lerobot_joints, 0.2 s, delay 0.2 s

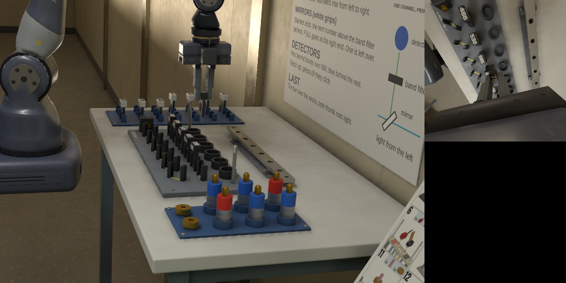R joints 12 19 93 0 67 78, 444 -82 160, 1 0 -100, 100 0 1, 15. Torso joints 484. Base. Camera 37 -1519 505, 28 91 -29, 96 -27 6
{"j1.pos": 12.2, "j2.pos": 19.4, "j3.pos": 93.5, "j4.pos": 0.0, "j5.pos": 66.7, "j6.pos": 77.9, "grip.pos": 14, "t1.pos": 483.7, "forward.pos": 0.0, "left.pos": 0.0, "turn_left.pos": 0.0}

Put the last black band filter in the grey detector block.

{"j1.pos": 27.1, "j2.pos": 21.4, "j3.pos": 91.3, "j4.pos": -0.3, "j5.pos": 66.8, "j6.pos": 63.1, "grip.pos": 0, "t1.pos": 483.7, "forward.pos": 0.0, "left.pos": 0.0, "turn_left.pos": 0.0}
